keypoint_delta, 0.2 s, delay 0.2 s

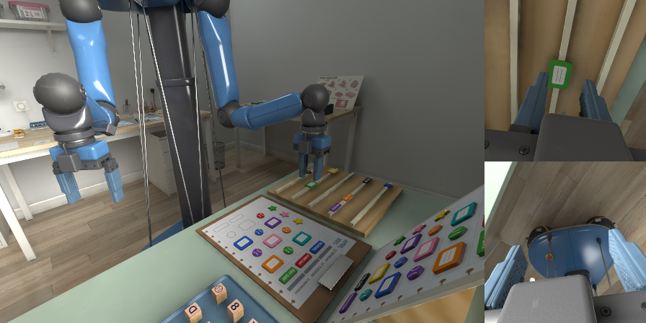R -346 246 452, 0 100 0, -100 0 5, 94. L 191 304 635, 0 100 0, -68 0 74, 38. Base. Camera 362, -2 37 93, 100 5 0

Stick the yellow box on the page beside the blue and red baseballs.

R500500500 L577500562501500501501500501
